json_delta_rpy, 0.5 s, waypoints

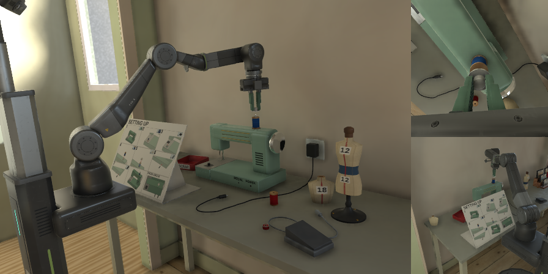R 680 -303 327, 0 0 -100, 86 -51 0, 17. Base. Camera -451 -1224 524, 66 72 -21, 73 -68 -8

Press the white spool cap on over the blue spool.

{"arm": {"position": {"x": 0.4, "y": 2.2, "z": -6.9}, "rotation": {"roll": 0.0, "pitch": -0.1, "yaw": 0.0}, "grip": 0.00}, "base": {"forward": 0.0, "left": -0.1, "turn_left": 0.0}}
